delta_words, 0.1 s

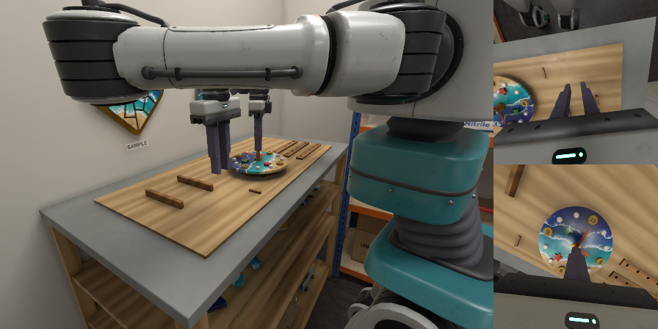R 36 239 830, -1 100 0, 18 0 98, 0. L -71 213 565, 0 100 0, -55 0 -83, 25. Base. Camera 334, -1 35 94, 100 2 0

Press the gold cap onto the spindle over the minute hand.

R down 1 away 1 tipaway 0 L left 1 away 1 B500500500
